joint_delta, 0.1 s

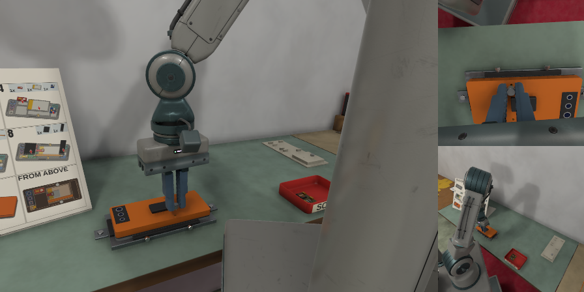R joints -20 29 49 133 -41 35 -111, 230 309 59, 1 -2 -100, -52 85 -3, 10. Torso joints 481. Base. Camera -197 232 325, 94 1 -34, 3 -100 5

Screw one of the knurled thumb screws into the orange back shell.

R425517457477466555555497 B500500500
